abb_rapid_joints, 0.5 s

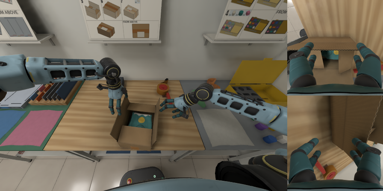R joints 38 78 -53 123 92 -56 -35, 414 -204 152, 17 51 -84, 27 80 54, 80, tips 19 -48 131, 19 49 131, -19 49 131, -19 -48 131. L joints 112 24 -116 97 -71 72 47, 464 68 213, -1 0 -100, 95 -32 -1, 105, tips 19 60 131, 19 -60 131, -19 -60 131, -19 60 131. Torso joints 768. Base. Head -9 49. Camera 131 -13 645, 65 -10 -75, -15 -99 0
T_ROB_R: MoveAbsJ [38.1,77.6,-53.2,122.9,91.9,-55.5,-35.4], vmax, fine, tool0;
T_ROB_R: g_MoveTo 80.3;
T_ROB_R: Set_thumb [19.0,-47.8,131.1];
T_ROB_R: Set_index [18.6,48.6,131.1];
T_ROB_R: Set_middle [-18.6,48.7,130.8];
T_ROB_R: Set_ring [-18.6,-47.8,131.1];
T_ROB_L: MoveAbsJ [111.7,23.6,-115.9,96.6,-71.1,72.2,46.6], vmax, fine, tool0;
T_ROB_L: g_MoveTo 104.6;
T_ROB_L: Set_thumb [18.6,60.4,130.8];
T_ROB_L: Set_index [18.6,-60.4,131.2];
T_ROB_L: Set_middle [-18.6,-60.3,131.2];
T_ROB_L: Set_ring [-18.6,60.1,131.3];
Set_torso [767.6];
Set_base [0.0,0.0,0.0];
Set_head [-8.6,48.7];

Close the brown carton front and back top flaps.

T_ROB_R: MoveAbsJ [37.4,78.5,-53.5,124.7,91.0,-54.5,-34.1], vmax, fine, tool0;
T_ROB_R: g_MoveTo 80.6;
T_ROB_R: Set_thumb [19.0,-48.0,131.1];
T_ROB_R: Set_index [18.6,48.3,131.1];
T_ROB_R: Set_middle [-18.6,48.8,130.9];
T_ROB_R: Set_ring [-18.6,-48.1,131.1];
T_ROB_L: MoveAbsJ [113.4,27.0,-116.6,104.4,-72.5,71.0,51.2], vmax, fine, tool0;
T_ROB_L: g_MoveTo 105.0;
T_ROB_L: Set_thumb [18.6,60.6,130.8];
T_ROB_L: Set_index [18.6,-60.3,131.3];
T_ROB_L: Set_middle [-18.6,-60.4,131.5];
T_ROB_L: Set_ring [-18.6,60.7,131.4];
